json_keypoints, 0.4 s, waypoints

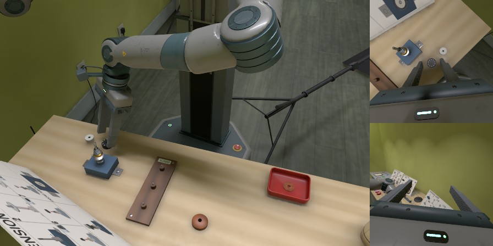R 520 -172 1389, 69 72 -7, 72 -69 0, 128. L 548 -24 836, 29 -16 -94, -49 -87 0, 58. Camera 989 467 1463, -64 -34 -69, -45 89 -2
{"right": {"points": [436.6, -258.3, 1397.0, 466.4, -120.8, 1388.8, 573.0, -223.5, 1388.2]}, "left": {"points": [513.5, -4.7, 949.6, 529.2, -58.4, 836.5, 567.1, 9.7, 836.3]}}

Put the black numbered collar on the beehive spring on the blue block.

{"right": {"points": [436.8, -258.3, 1397.0, 466.6, -120.7, 1388.7, 573.1, -223.5, 1388.2]}, "left": {"points": [514.4, -5.3, 929.3, 530.1, -59.1, 816.3, 567.9, 9.0, 816.0]}}
